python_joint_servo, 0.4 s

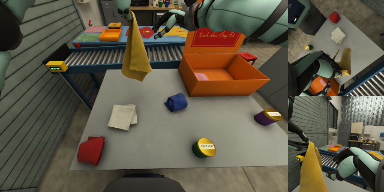R joints 113 67 -75 97 96 -36 82, 633 -46 346, 11 75 -65, 97 8 25, 34, tips 13 16 105, 18 63 105, 4 63 105. L joints 129 36 -64 51 146 -133 -78, 628 57 396, 76 -4 -64, 64 14 75, 0, tips 11 -32 105, 18 -39 104, 3 -40 106. Torso joints 149. Base. Head 0 36. Camera 214 -1 473, 64 0 -77, 0 -100 0
right.servo_j([1.968, 1.177, -1.315, 1.690, 1.678, -0.625, 1.439])
right.gripper.move(0.034)
right.move_thumb(0.013, 0.016, 0.105)
right.move_index(0.018, 0.063, 0.105)
right.move_middle(0.004, 0.063, 0.105)
left.servo_j([2.259, 0.620, -1.125, 0.895, 2.554, -2.318, -1.366])
left.gripper.move(0.000)
left.move_thumb(0.011, -0.032, 0.105)
left.move_index(0.018, -0.039, 0.104)
left.move_middle(0.003, -0.040, 0.106)
torso.move(0.149)
base.move(0.000, 0.000, 0.000)
head.move(0.001, 0.621)

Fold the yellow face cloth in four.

right.servo_j([1.994, 1.195, -1.316, 1.723, 1.747, -0.729, 1.298])
left.servo_j([2.271, 0.622, -1.155, 0.900, 2.557, -2.310, -1.288])
left.move_thumb(0.019, -0.073, 0.079)
left.move_index(0.014, -0.014, 0.088)
left.move_middle(0.005, -0.024, 0.096)
